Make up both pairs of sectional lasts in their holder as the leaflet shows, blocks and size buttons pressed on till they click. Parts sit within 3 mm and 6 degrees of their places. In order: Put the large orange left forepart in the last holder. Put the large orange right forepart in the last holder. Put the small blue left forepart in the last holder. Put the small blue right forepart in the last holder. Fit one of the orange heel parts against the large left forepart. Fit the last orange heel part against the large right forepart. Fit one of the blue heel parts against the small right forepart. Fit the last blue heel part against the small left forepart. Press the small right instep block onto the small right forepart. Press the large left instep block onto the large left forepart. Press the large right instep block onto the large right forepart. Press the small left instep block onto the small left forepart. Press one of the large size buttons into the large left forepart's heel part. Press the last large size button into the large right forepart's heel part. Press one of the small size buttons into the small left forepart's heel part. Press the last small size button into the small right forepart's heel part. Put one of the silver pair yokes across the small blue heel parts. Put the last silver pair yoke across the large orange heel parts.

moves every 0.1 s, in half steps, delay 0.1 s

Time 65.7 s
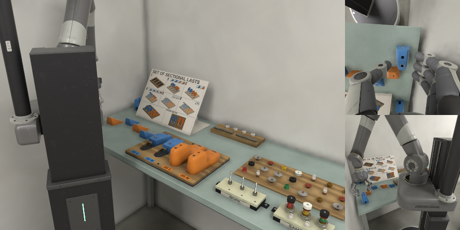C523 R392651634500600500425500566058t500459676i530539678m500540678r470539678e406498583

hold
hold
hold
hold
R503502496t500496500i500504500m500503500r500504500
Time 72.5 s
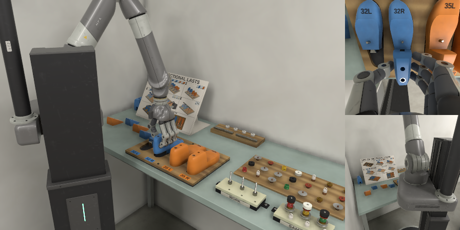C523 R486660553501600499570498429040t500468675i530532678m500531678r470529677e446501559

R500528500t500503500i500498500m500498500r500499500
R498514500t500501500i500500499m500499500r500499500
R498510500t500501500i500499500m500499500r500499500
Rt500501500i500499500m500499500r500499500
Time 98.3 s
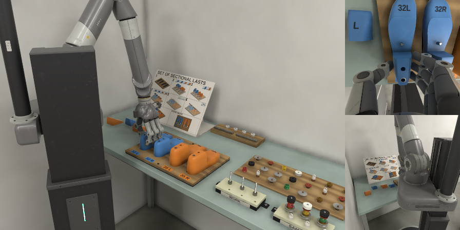C523 R470664569506600495571492430042t500465676i530531678m500531678r470528678e437501571

hold
R500500500t500497499i500503499m500503499r500504499
R500494500t500496499i500504499m500505499r500505499
R498470502t500496499i500505499r500505499
R495440507t500496500i500504500m500504500r500507500
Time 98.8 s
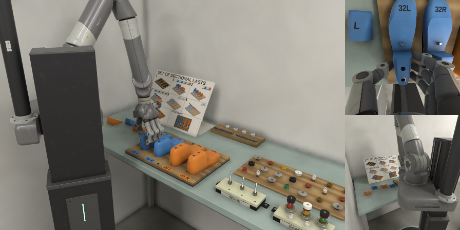C523 R470663569506600495571492430047t500463675i530534677m500534677r470531677e434499570

R486422534t500494501i500507501m500507501r500510501e414456468
R477420561500498500500i500506501e421458455
R470444586500498502500t500496500e440476481
R462472609501498504500m500502500
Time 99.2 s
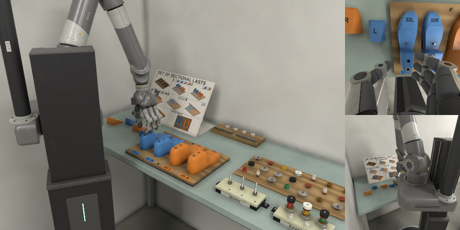C523 R466647579506600496571493430059t500458676i530541678m500540678r470541678e417491564

R455492620501498504500
R454500618502498502500t500499500m500501500
R454502616504496503500
R454502616503496505500
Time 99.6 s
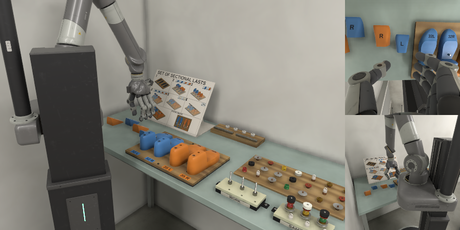C523 R456645604504600497573495431062t500456676i530541678m500542678r470542678e411494573

R456508616503498505500
R456516616504498503500
R457530610504498503500
R461544601506498503500
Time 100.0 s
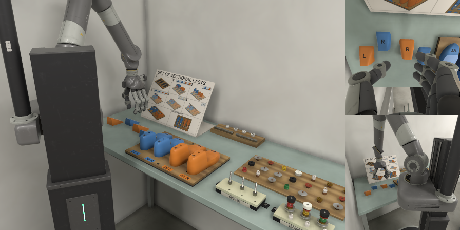C523 R446648630502600498574497433062t500456676i530541678m500542678r470542678e407501587

R475552569504498503500
R487552536
R495540513
R500524502
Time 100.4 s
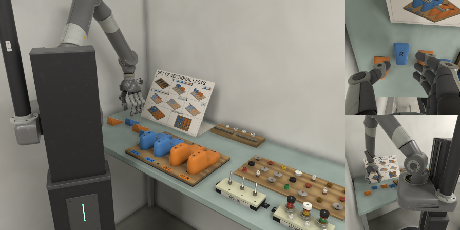C523 R441659643500600499575499433062t500456676i530541678m500542678r470542678e407510597

hold
hold
hold
hold
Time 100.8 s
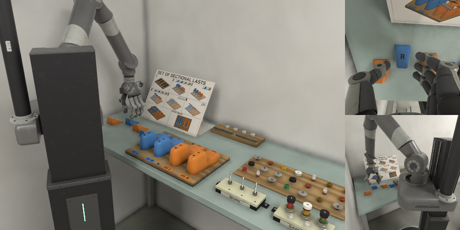C523 R441661644500600500575500433062t500456676i530541678m500542678r470542678e407511598

hold
R500524500e517512509
R500546500e522526522
R502554500e517532528
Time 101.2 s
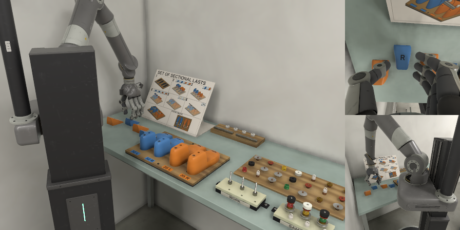C523 R441666643500600499575499433062t500456676i530541678m500542678r470542678e410513600

R500548500t500504500i500496500m500496500r500496500e514530525
R500536498t500505500i500495500m500495500r500495500e511522516
R500522498t500505500i500495500m500495500r500495500e508512510
Rt500501500i500499500m500500501r500499500e503504505
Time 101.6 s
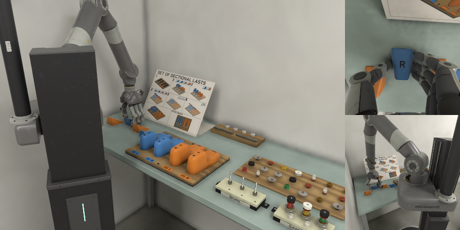C523 R441674643500600499575500433055t500459676i530538678m500538678r470538678e412519604

R498504500t500513498i500493499m500494499r500493499
Rt500530490i500484496m500484496r500484496
Rt500544481i500476493m500475493r500475493
Rt500541482i500478494m500474493r500478494
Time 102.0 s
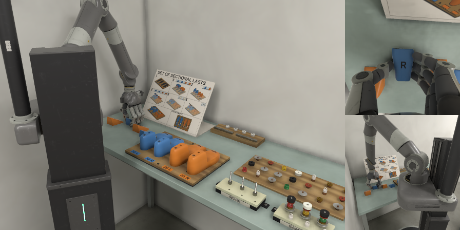C523 R441674643500600499575499433046t500467674i530533677m500536677r470533677e412519605

Rt500540482i500477494m500472493r500477494
Rt500539483m500473493r500478494
Rt500538484i500478494m500474493r500479494
Rt500536485i500479494m500475493r500480494
Rt500535486i500480495r500481495
R500498500t500534487i500481495m500476494r500482495
R502474498
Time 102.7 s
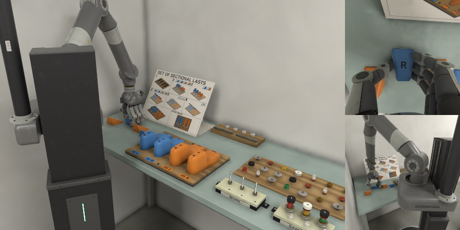C523 R441674643501600499575499433045t500467674i530532677m500536678r470532677e412519605

R506446491
R520424469t500530488i500483495r500489497
R538418446t500525491i500485495m500480494r500499500
R555430425t500520493i500487496m500482495r500503501
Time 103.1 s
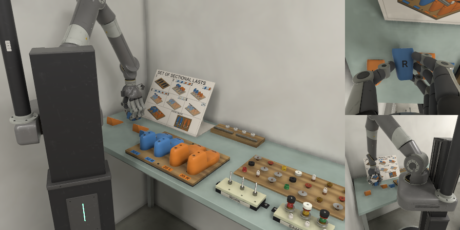C523 R446659637500600500575500434045t500469674i530531678m500538679r470523675e411507594

R565450412t500517495i500489497r500504501
R568468407498500502500t500515496i500490497m500480495
R570478405t500513496r500503501
R570486405498502500500i500491497m500481495r500504501
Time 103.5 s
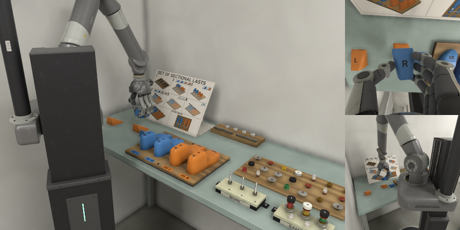C523 R461651616500600500575500433046t500469674i530531677m500538679r470524676e419499581

R569490403498502500500t500513497i500492498
R569494401t500512497m500482496r500505502
R571496403
R571496403496502499500t500512497e543498463
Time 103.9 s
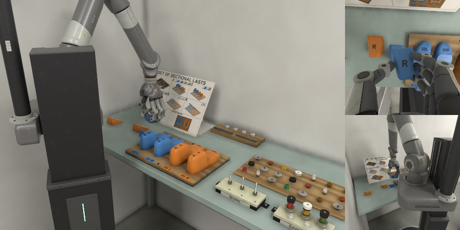C523 R476649595500600499574500433046t500468675i530531677m500538679r470526677e428497572

R571496403t500511497i500494499m500483496e543500463
R571496403t500510498m500484496
R568496407t500509498i500495499r500504501
R553496424m500485496
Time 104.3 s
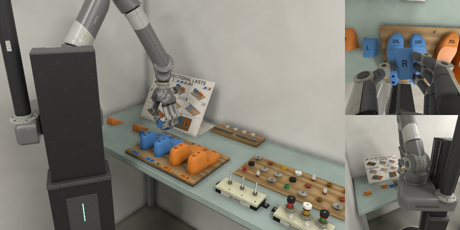C523 R492648573500600498574499432046t500468675i530530677m500537679r470526677e437497563

R536498448t500508498i500496499r500505501
R521504473498500500500i500497499m500486497
R508510491t500507498
R500508500t500508498r500502500
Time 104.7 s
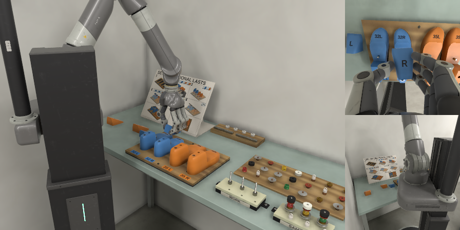C523 R497649566499600498574499432046t500468675i530530677m500537678r470529677e442499561

Rt500511497i500494499m500483496r500499500
Rt500513497r500498500
hold
R500500500i500494499
Rt500511497i500495499m500484496r500500501
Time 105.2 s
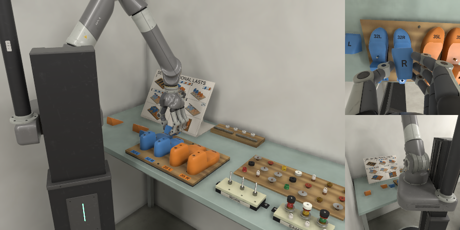C523 R497649566500600497574499432046t500467675i530530678m500537678r470528677e442499562

Rt500510497m500488497r500501500
Rt500509498i500496499
R500500500500502502500t500507499i500497500m500489498r500502501
R500502502495508505500t500506499m500488498r500502501
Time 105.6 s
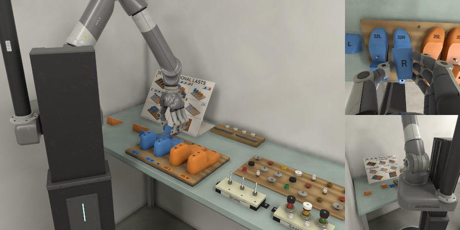C523 R497649566499600497573499432046t500467676i530530678m500537678r470528678e442499562

R498506502491512506500i500498499m500487497
R498520502493508505500i500499499m500490498r500503500
R498536502t500504499m500492498
R500540498t500503499i500500501
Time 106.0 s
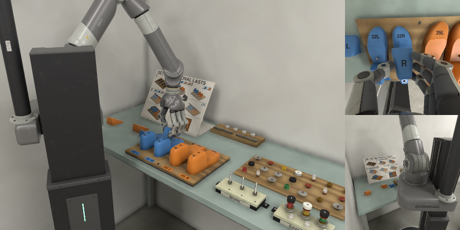C523 R497654566495600493569498428047t500467676i530530677m500537679r470529678e445503567

R498536498t500504499m500490498
R498526498t500507498i500498499m500488497r500501500
R498518498t500509498i500496499r500497500
R498516500t500510497m500487497r500495499
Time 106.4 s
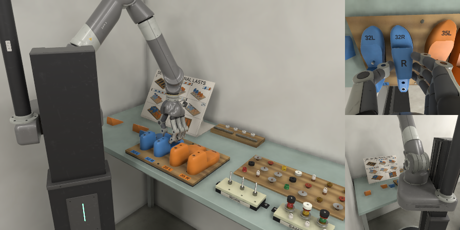C523 R497660565495600493569498428046t500466676i530529678m500536678r470532678e449507569

R498516502t500512497i500495499m500487497r500493499
R498516502
R496518501500500500500t500513497
R495522503
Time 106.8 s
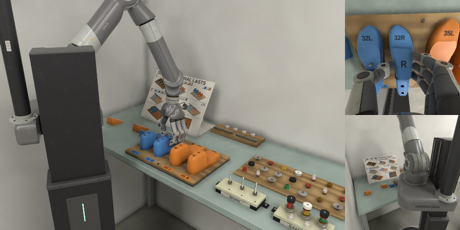C523 R497663565496600493569497428045t500466676i530530677m500535678r470533678e451508569

R497528504t500515496i500494499m500489498r500491498
R497530504t500516495i500493499r500490498
R497534504t500520493i500491498m500487498r500487497
R497534504t500525492i500488498m500485498r500485497
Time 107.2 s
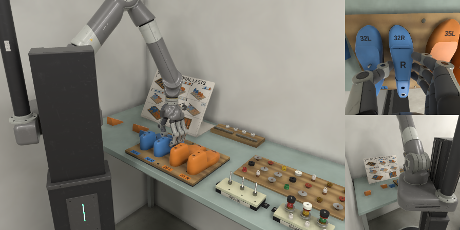C523 R497664565497600492570496428046t500465675i530530676m500534677r470534678e451509570

Rt500530490i500485498m500482497r500482496
Rt500536486i500482496m500478495r500478494
Rt500537485i500481496
R497530504t500529490i500486497m500483496r500483496
R497518504t500510498i500495499m500494499r500494499
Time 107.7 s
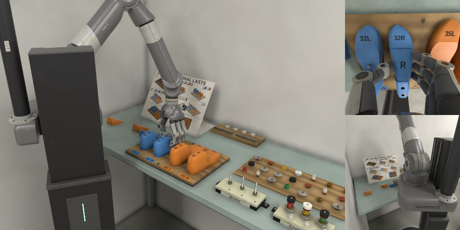C523 R497664565498600492570496428045t500466675i530531676m500534677r470533677e451509570

R497504504t500499500i500501500m500501500r500501500
R498500502t500497500i500502500m500502500r500502500
R498496502t500496500i500503500m500503500r500503500
R498474502i500503500r500503500
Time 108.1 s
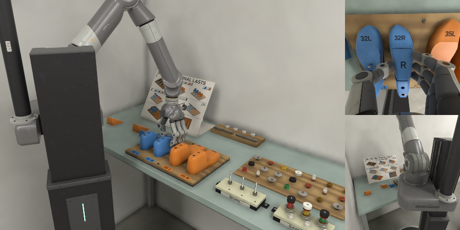C523 R497663565496600492570497428050t500463675i530532676m500537677r470536678e450508570

R495448503t500496500i500505500m500503500r500504500
R482422511500498500500t500489500i500513501m500510500r500511500
R463410522500496500500t500489501e423442467
R436428537502490500500i500509501r500507500e419448467
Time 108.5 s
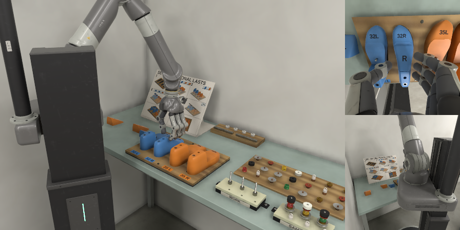C523 R494650567496600493570498429063t500457675i530541677m500543678r470544678e438498565

R416456548502484500500i500504501e423458476
R404480557502482498500m500501501
R401494561504480499500
R400500559504480501500t500499500
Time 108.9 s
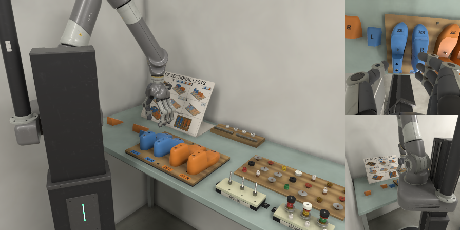C523 R475641578499600495578498437074t500451676i530548678m500548678r470548678e422491560

R400500559504482501500
R400502559504482501500
R402502557504482501500
R404502558504482501500
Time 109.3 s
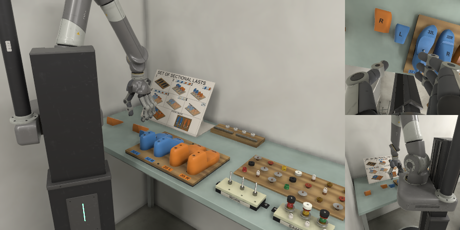C523 R453642591500600497586499450074t500450676i530548678m500548678r470548678e412488559

R411502553504484501500
R429504542504488501500
R452504528504492501500
R477502514
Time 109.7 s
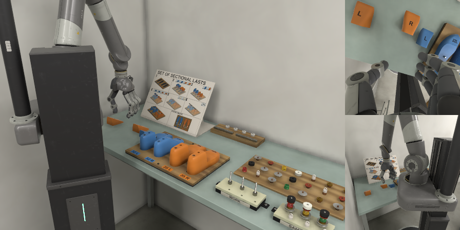C523 R435642602501600499591499459074t500450676i530548678m500548678r470548678e406488560

hold
R500500500500500502500
hold
hold
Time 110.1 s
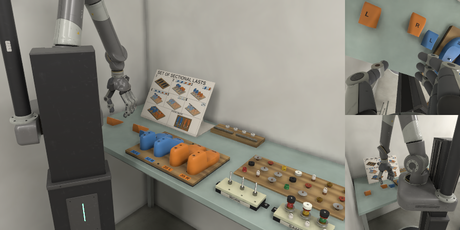C523 R433642603500600500592500460074t500450676i530548678m500548678r470548678e406488561

hold
B495500493
B486500480
R503500496 B477501464
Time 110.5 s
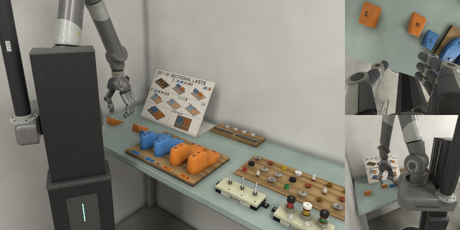C523 R435642602500600499591500459074t500450676i530548678m500548678r470548678e408488558

R505498495 B469501452
B462502443
B457503435
B455503430
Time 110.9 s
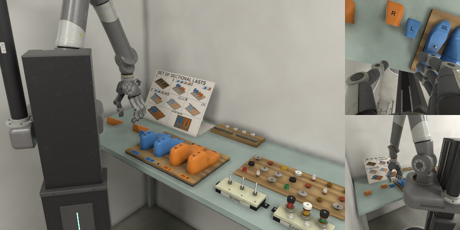C523 R452642581500600499584500445074t500450676i530548678m500548678r470548678e419488541

B454503431
B455503433
B457503437
B462502444
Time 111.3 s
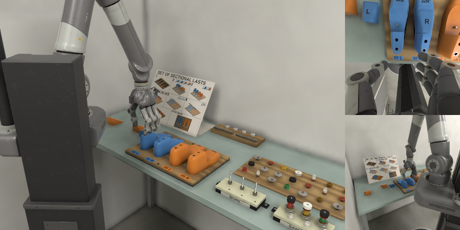C523 R469642548500600500570500428074t500450676i530548678m500548678r470548678e428488517

B470502455
B478501466
B487501481
B496501492
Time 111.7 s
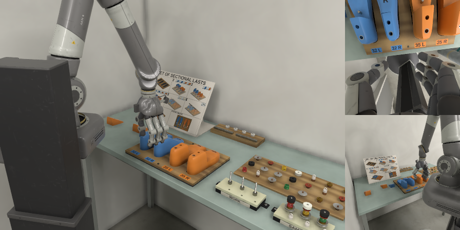C523 R475642528500600500560500420074t500450676i530548678m500548678r470548678e431488504

R499502504 B505501489
R499502504 B512500476
B518500460
R502500499 B524499448
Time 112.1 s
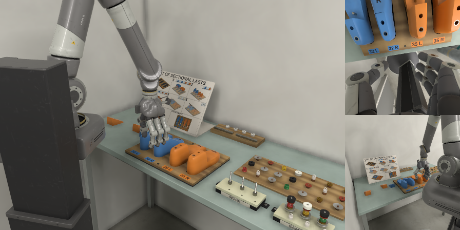C523 R479642527500600500556500417074t500450676i530548678m500548678r470548678e434488507

B529499438
B532498431
R502500499 B534498427
B535498427
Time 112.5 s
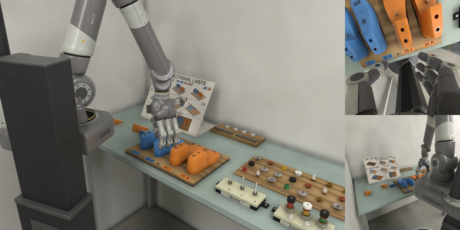C523 R493642525500600500539500408074t500450676i530548678m500548678r470548678e446488513

B534498429
B531498433
B527498442
R499500499 B522499454
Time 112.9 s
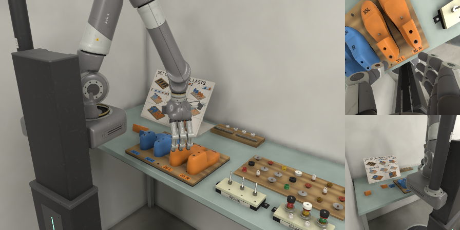C523 R507642519500600500520500402074t500450676i530548678m500548678r470548678e458488518

B515499468
B508499482
hold
R497498500
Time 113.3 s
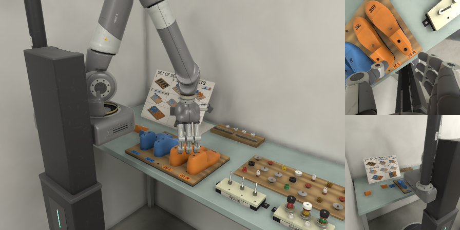C523 R512642516500600500511500401074t500450676i530548678m500548678r470548678e462488518

hold
hold
hold
hold
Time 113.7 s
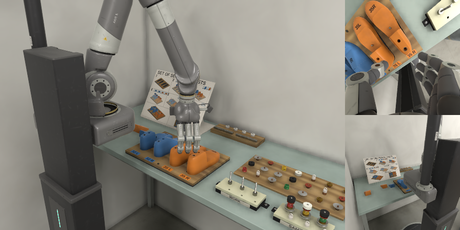C523 R512642516500600500511500401074t500450676i530548678m500548678r470548678e462488518

R492492519500498500500 B500500500
R481488544500494500500
R468496578500486500500
R459510604500478500500
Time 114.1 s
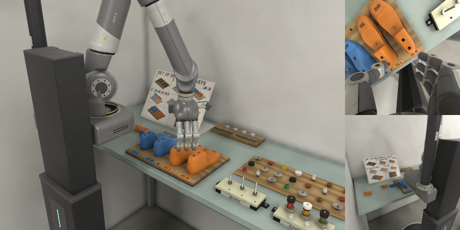C523 R509641523500600500515500401074t500450676i530548678m500548678r470548678e458487520

R454516616500474500500
R453516617500472500500
R451514616503472500500
R453514617503472500500
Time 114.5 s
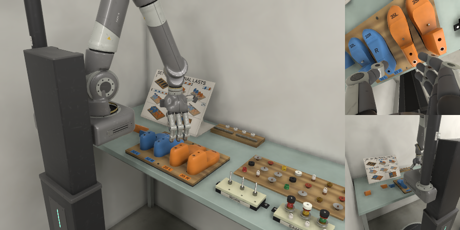C523 R499644549500600499535499406074t500450676i530548678m500548678r470548678e456488530

R453516617502472501500
R451516619502472501500
R451514619502472501500
R448514616502472501500
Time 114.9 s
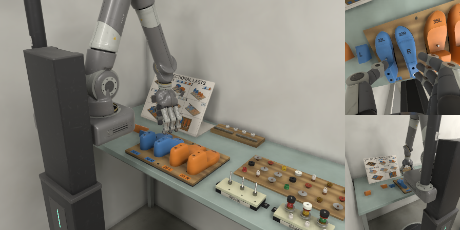C523 R488647575500600499554499416074t500450676i530548678m500548678r470548678e456492543

R444514612503472500500
R436512609503472500500e491520550
R427508604502476501500e485520548
R421508596502480501500
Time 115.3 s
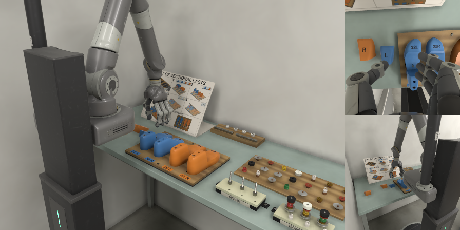C523 R474650600500600499571499429074t500450676i530548678m500548678r470548678e452497556

R412506591
R406504586
R401502579
R399502572
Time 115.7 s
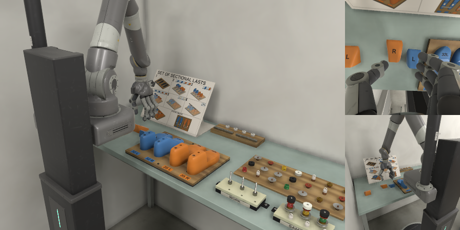C523 R454652620500600499575499434074t500450676i530548678m500548678r470548678e442501567

R396502569
R393504570
R395510568e455530538
R400518565
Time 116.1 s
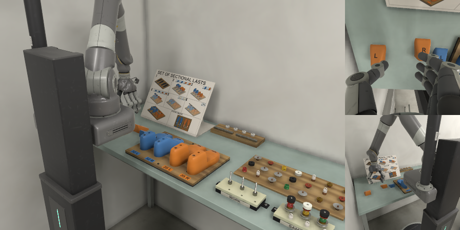C523 R431652635500600499575499434074t500450676i530548678m500548678r470548678e431507575

R423528550
R447534534
R476530516
R496520505
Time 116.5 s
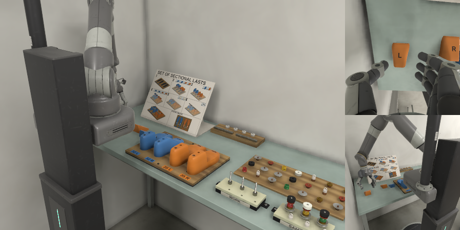C523 R415659645501600499575499434074t500450676i530548678m500548678r470548678e424515583

R501508498
R501502498
hold
hold
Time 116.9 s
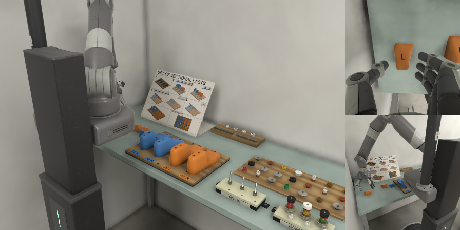C523 R415661646500600500575500434074t500450676i530548678m500548678r470548678e424516583

hold
hold
R501522498500498500500
R500546497
R501554498
